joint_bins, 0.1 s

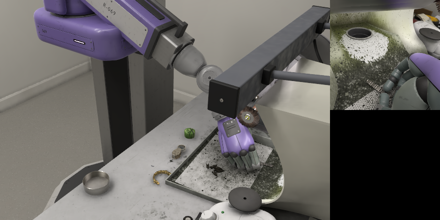R joints -89 64 37 -38 -26 94, 85 622 -1, -27 40 -87, 83 56 0, 0, tips 18 37 104, 19 56 104, 7 37 87, -8 31 78, -19 33 70. Torso joints 691. Camera 722 818 541, -69 -51 -52, -59 81 0

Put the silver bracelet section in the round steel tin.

128 128 128 128 128 128 0 128 129 128 128 127 127 128 128 128 128 128 128 128 128 128 128
